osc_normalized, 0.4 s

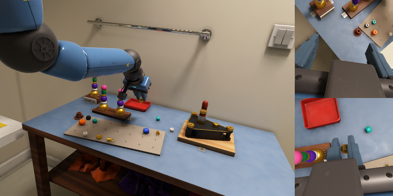R 609 -245 120, 64 4 -77, 5 -100 0, 17. L 464 120 239, 45 -45 -77, -70 -71 0, 94. Camera -67 -547 399, 86 35 -36, 41 -91 10

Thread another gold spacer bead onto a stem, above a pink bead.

[0.007, -0.100, -0.372, 0.000, 0.000, 0.000, 1.00, 0.000, 0.000, 0.000, 0.000, 0.000, 0.000, -1.00]
